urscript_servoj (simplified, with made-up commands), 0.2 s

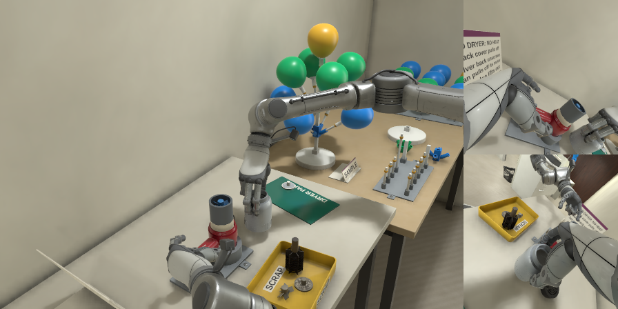R joints 76 42 -69 83 115 -66 -57, 665 -65 109, 0 0 -100, -26 97 0, 67, tips 12 9 134, 26 92 135, 7 93 135, -11 44 65. L joints 17 52 -33 118 17 -27 114, 646 187 151, 32 -88 -34, -94 -34 0, 55, tips 11 -2 134, 16 -100 135, 6 -47 80, -11 -44 71. Torso joints 693. Base. Camera 157 702 735, 54 -70 -46, -80 -59 -4
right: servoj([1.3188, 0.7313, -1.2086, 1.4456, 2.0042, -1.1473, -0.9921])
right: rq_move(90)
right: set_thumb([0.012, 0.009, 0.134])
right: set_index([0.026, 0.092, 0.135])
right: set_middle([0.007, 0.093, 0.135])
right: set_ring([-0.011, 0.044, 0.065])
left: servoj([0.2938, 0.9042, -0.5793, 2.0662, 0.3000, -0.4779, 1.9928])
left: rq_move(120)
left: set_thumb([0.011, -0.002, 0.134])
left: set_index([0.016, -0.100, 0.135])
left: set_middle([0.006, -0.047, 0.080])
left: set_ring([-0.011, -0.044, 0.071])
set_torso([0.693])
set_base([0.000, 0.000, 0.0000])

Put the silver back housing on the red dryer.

right: servoj([1.3723, 0.7569, -1.1623, 1.4619, 2.0395, -1.2143, -0.9625])
right: rq_move(126)
right: set_thumb([0.013, 0.031, 0.132])
right: set_index([0.025, 0.081, 0.134])
right: set_middle([0.007, 0.081, 0.133])
right: set_ring([-0.011, 0.045, 0.062])
left: rq_move(119)
left: set_middle([0.006, -0.047, 0.079])
